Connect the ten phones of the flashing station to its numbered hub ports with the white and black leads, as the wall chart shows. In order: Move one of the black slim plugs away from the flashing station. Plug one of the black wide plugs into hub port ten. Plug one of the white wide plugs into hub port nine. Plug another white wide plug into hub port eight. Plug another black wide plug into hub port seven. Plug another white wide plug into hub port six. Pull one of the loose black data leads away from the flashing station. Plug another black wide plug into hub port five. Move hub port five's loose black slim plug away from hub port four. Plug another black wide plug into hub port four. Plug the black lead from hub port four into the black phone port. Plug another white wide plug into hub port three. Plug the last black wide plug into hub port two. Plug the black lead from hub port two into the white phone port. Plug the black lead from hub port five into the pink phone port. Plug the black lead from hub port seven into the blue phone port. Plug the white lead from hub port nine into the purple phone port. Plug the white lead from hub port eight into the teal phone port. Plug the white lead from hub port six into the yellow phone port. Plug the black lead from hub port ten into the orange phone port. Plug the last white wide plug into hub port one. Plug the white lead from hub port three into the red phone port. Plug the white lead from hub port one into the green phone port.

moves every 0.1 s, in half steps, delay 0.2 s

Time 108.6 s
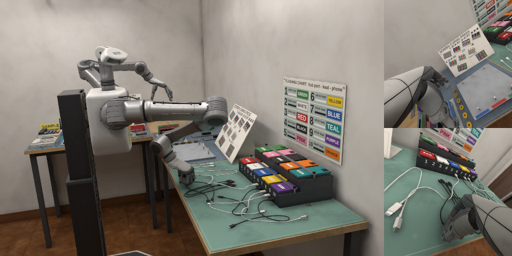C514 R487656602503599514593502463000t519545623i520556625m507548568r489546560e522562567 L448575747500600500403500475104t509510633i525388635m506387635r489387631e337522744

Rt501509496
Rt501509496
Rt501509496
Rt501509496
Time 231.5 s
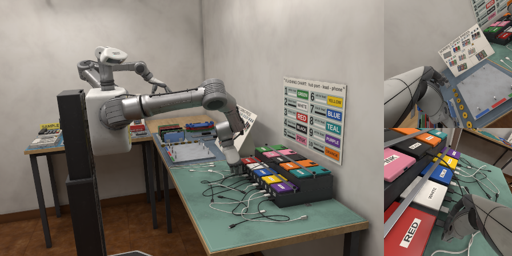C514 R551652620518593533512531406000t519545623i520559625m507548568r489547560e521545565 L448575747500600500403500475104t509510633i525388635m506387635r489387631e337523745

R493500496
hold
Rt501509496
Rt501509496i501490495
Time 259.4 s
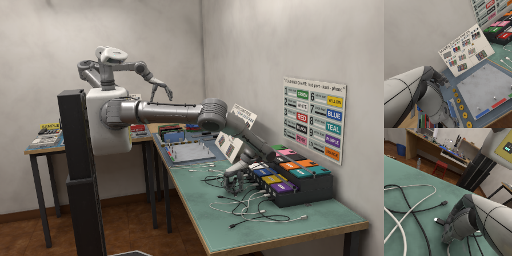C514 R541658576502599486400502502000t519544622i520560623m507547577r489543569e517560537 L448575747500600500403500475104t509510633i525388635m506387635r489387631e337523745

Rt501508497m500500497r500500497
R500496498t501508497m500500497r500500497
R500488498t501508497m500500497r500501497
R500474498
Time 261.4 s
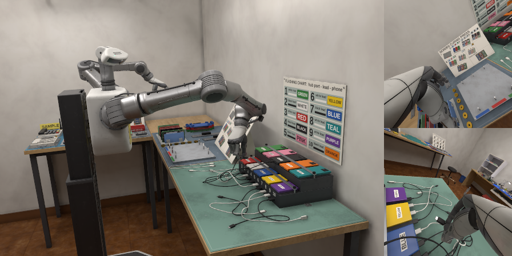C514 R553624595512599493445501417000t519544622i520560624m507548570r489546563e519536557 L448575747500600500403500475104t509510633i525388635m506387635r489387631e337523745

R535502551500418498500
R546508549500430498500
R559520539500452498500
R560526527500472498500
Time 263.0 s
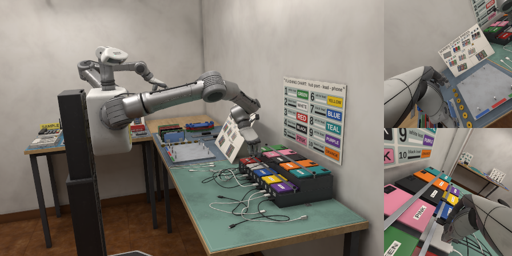C514 R572629613514599504518501402000t519544622i519560624m507548571r489545563e519538573 L448575747500600500403500475104t509510633i525388635m506387635r489387631e337523745

R505504503484498502500
R505504503482498502500
R503502503488498503500
R502500501
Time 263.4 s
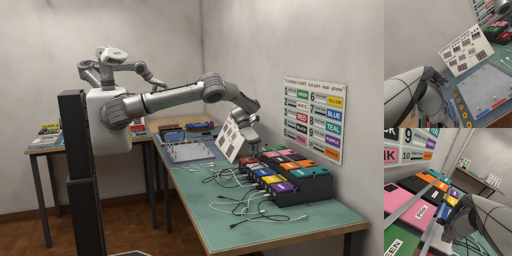C514 R573630613513599495520493402000t519544623i519560624m507548571r489545564e519540578 L448575747500600500403500475104t509510633i525388635m506387635r489387631e337523745

R506498499
R506498499500500498500
R506498499
R508498500t500505498i500495498
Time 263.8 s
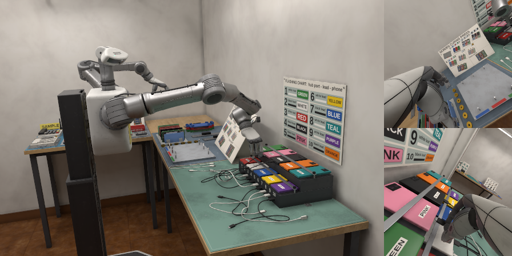C514 R574630613512599492520489403000t519545623i519560624m507548571r489545564e519542582 L448575747500600500403500475104t509510633i525388635m506387635r489387631e337523745

R508500500i501495498
Rt501507497i501494497m500500499r500501498
Ri501493497m500500498
Rt501508496i501492496m500500497r500501498
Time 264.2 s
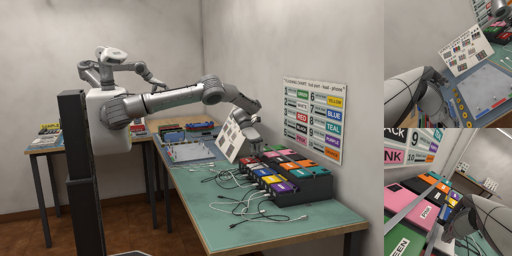C514 R575630614512599491520489403000t519544623i519559624m507548571r489545564e519543583 L448575747500600500403500475104t509510633i525388635m506387635r489387631e337523745

Rt501509496
Rt501509496r500501499
Rt501509496m500501499
hold
R503498497
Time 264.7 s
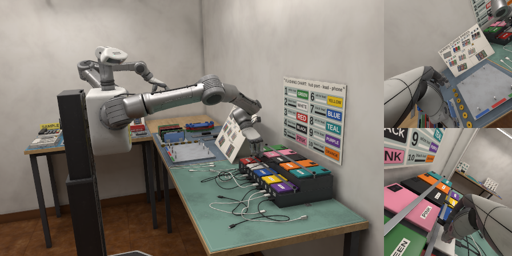C514 R575630614512599491520489403000t519544623i519559624m507548568r489547561e519543583 L448575747500600500403500475104t509510633i525388635m506387635r489387631e337523745

R506498499
R512498499
R516498500
R519498502
R515502501
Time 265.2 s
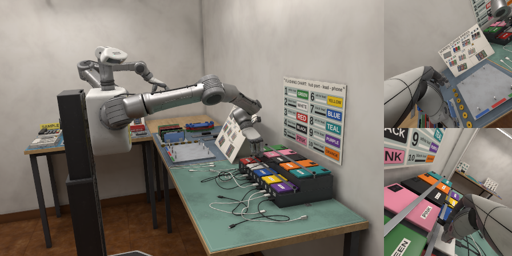C514 R576630614512599491520489403000t519544623i519559624m507549568r489547561e519543583 L448575747500600500403500475104t509510633i525388635m506387635r489387631e337523745

hold
R510502500
R503502497
R499502496
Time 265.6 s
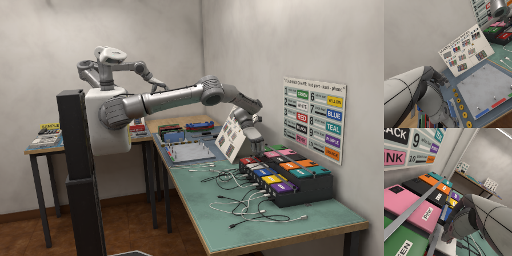C514 R576630614512599491520489403000t519544623i519559624m507549568r489547561e519544584 L447575747500600500403500475104t509510633i525388635m506387635r489387631e337523745

R495502495
R493500496
hold
R495498497t501507497i501493497
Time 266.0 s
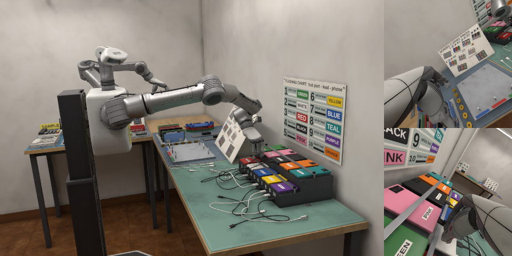C514 R576630614513599491520489403000t519544623i519559623m507549567r489547561e519543583 L448575748500600500403500475104t509510633i525388635m506387635r489387631e337523745

Ri501494498r500500499
Ri501494497
Rt501508497i501493497
Rt501509496
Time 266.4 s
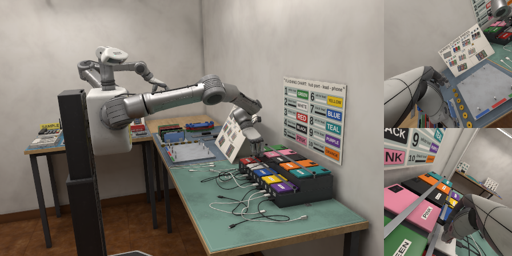C514 R576630614513599491520489403000t519544623i519559623m507549567r489547561e519542583 L448575747500600500403500475104t509510633i525388635m506387635r489387631e337523745

Rt501507497i501494497m500499501r500499501
Rt500500498i500500498m500498504r500498505
Rt499493499i499506500m500500507r500497507
Rt498490500i499508501m500499507r500499506
Ri499508502r500499506
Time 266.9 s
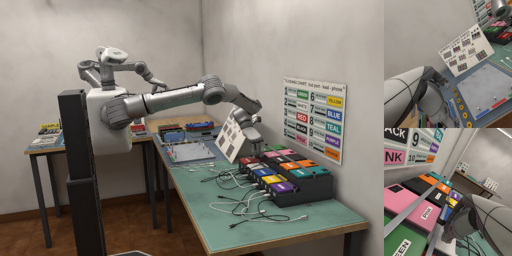C514 R576630614512599491520489403000t519544622i519559623m507547570r489545563e519542583 L448575747500600500403500475104t509510633i525388635m506387635r489387631e337523745

Ri499503500m500500502r500499505
Ri500501500m500500502
Rm500500502
Rm500500502
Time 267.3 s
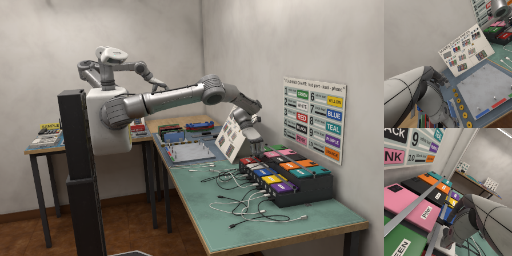C514 R576630614512599491520489403006t517535622i518567624m507547576r489543570e519542583 L448575747500600500403500475104t509510633i525388635m506387635r489387631e337523745

Rm500500502
R497494497m500500502
R497486497m500500502
R494474493500512500500m500500502
R489464486500530500500
R481470474502554500500
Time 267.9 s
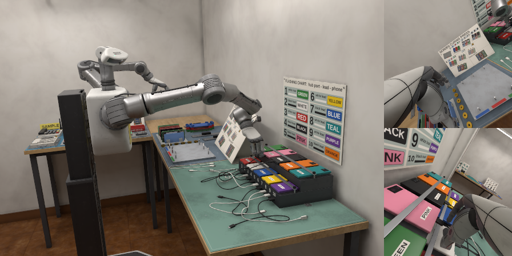C514 R576629614512599491520489403007t517534622i518567624m507547579r489543571e519542582 L448575747500600500403500475104t509510633i525388635m506387635r489387631e337523745

R472490461504576499500
R467506456504590499500
R466510453504596499500
R464508453502598500500
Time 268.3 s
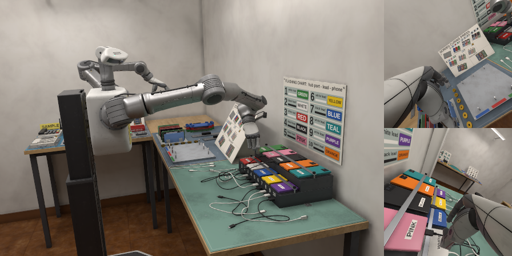C514 R572624609509599489483491402007t517534622i518567624m507547580r489543571e519543581 L448575748500600500403500475104t509510633i525388635m506387635r489387631e337523745

R464508451502598500500
R464508451501598498500e505532433
R463508449501598498500
R463508449501598498500
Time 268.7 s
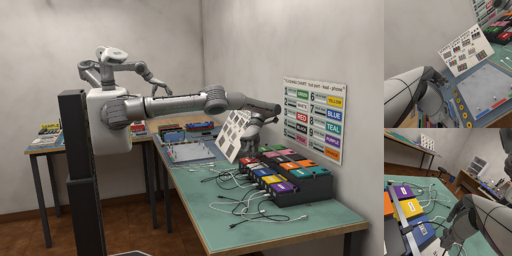C514 R564625600502599487422493438007t517534622i518567624m507547580r489543571e521553573 L448575747500600500403500475104t509510633i525388635m506387635r489387631e337523745

R463508449501598498500
R464508451501598498500
R463508449502598500500
R463508449500598500500e451494364
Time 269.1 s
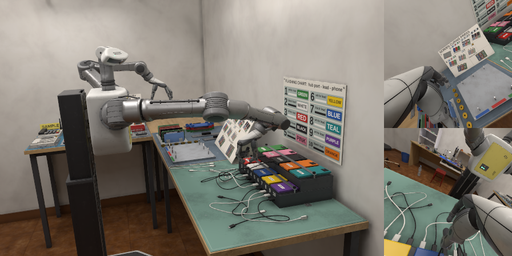C514 R558627591496599487400496496007t517534622i518567624m507547580r489543571e520556550 L448575747500600500403500475104t509510633i525388635m506387635r489387631e337523745

R464506451500600498500e439486364
R464506451500598498500e428484369
R462506452500598500500e417482376
R462508452500600500500e410474388
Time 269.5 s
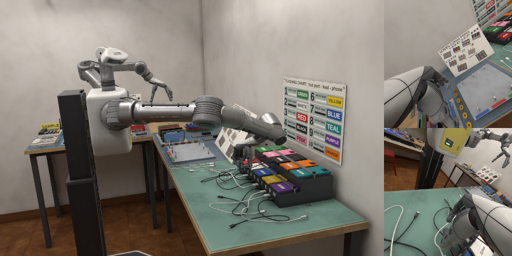C514 R549629580490599491429499570007t517534622i518567624m507547580r489543571e511554521 L448575747500600500403500475104t509510633i525388635m506387635r489387631e337524745

R462506452500600500500
R462506452500598500500
R462506452500598500500
R467526458500584500500
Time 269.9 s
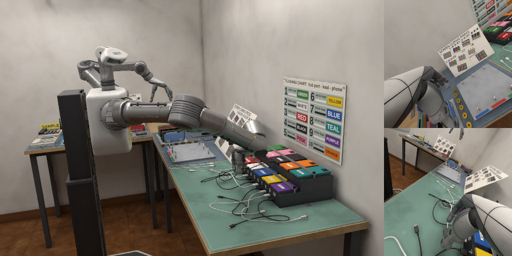C514 R541631570486599498495502600007t517534623i518567624m507547580r489543571e492548497 L448575747500600500403500475104t509510633i525388635m506387635r489387631e337523745

R477558471500560500500
R486572483500534500500
R492558494
R496534499500502498500
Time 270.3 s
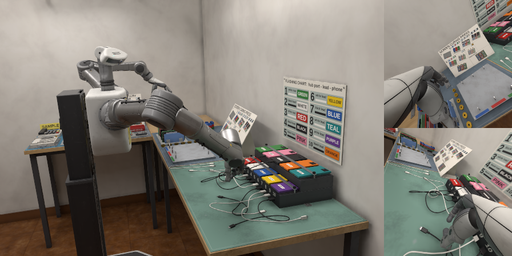C514 R535638561486599505552503585007t517534623i518567624m507547580r489543571e478544486 L447575747500600500403500475104t509510633i525388635m506387635r489387631e337523745

R498512499
hold
hold
hold
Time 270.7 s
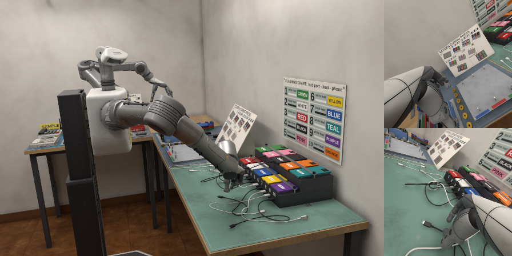C514 R534646561487599506557503582007t517534623i518567624m507547580r489543571e478548486 L448575747500600500403500475104t509510633i525388635m506387635r489387631e337523745

hold
hold
R498498500
R497498503
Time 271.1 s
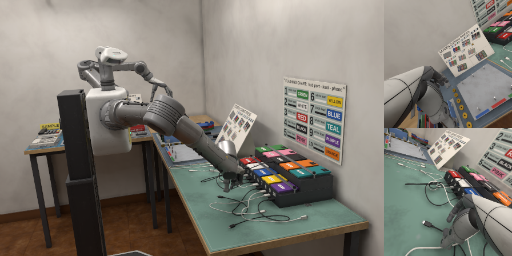C514 R534646561487599506557503582007t517534623i518567624m507547580r489543571e478548486 L448575747500600500403500475104t509510633i525388635m506387635r489387631e337523745

hold
R498498500
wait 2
R489510507497500503500
R479526515491500506500
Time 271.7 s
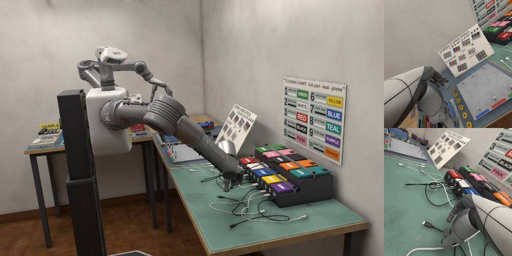C514 R534646561487599506557503582007t517534623i518567624m507547580r489543571e479547486 L448575747500600500403500475104t509510633i525388635m506387635r489387631e337523745

R476540520489500507500
R477546518489500507500
R484538510
R492522502
